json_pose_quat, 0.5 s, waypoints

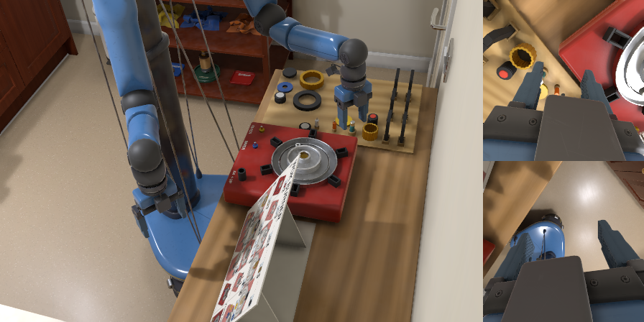R 403 -487 146, 4 -3 -100, -34 -94 2, 94. L 603 106 123, 8 -5 -100, -47 -89 0, 56. Base. Camera 1166 -1031 1259, -46 52 -71, 80 60 -8
{"right": {"position": [0.403, -0.487, 0.146], "rotation": [0.014, 0.985, -0.172, 0.022], "gripper": 0.094}, "left": {"position": [0.603, 0.106, 0.123], "rotation": [0.014, 0.970, -0.239, 0.045], "gripper": 0.056}, "base": [0.000, 0.000, 0.000]}

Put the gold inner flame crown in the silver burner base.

{"right": {"position": [0.402, -0.487, 0.146]}, "left": {"position": [0.626, 0.183, 0.086], "rotation": [0.014, 0.972, -0.225, 0.069]}}
